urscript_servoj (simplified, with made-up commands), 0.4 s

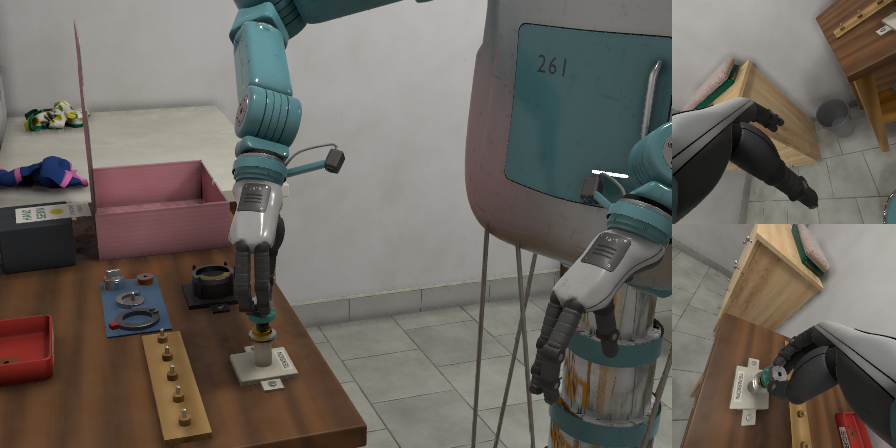R joints 65 65 -95 116 43 -35 33, 413 -227 894, -1 0 -100, 79 61 -1, 19, tips 15 30 124, 24 64 125, 6 64 126. L joints -4 25 -47 140 -19 -92 49, 280 119 899, 0 0 -100, -100 0 0, 96, tips 15 12 123, 21 -106 124, 4 -106 125. Torso joints 382. Camera 952 517 1306, -62 -71 -33, -75 66 0
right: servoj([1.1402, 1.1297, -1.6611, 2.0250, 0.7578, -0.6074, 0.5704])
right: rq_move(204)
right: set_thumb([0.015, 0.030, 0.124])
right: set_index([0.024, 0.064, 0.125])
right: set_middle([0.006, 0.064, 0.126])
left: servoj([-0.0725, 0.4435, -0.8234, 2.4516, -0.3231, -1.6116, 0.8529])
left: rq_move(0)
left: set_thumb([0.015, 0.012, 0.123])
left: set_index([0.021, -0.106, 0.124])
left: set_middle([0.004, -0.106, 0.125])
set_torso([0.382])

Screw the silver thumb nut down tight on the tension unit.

right: servoj([0.8855, 0.9617, -1.4250, 2.1571, 0.2919, -1.3176, 1.4920])
right: rq_move(243)
right: set_thumb([0.016, 0.041, 0.121])
right: set_index([0.023, 0.059, 0.124])
right: set_middle([0.006, 0.057, 0.124])
left: servoj([-0.0724, 0.4443, -0.8221, 2.4515, -0.3216, -1.6106, 0.8531])
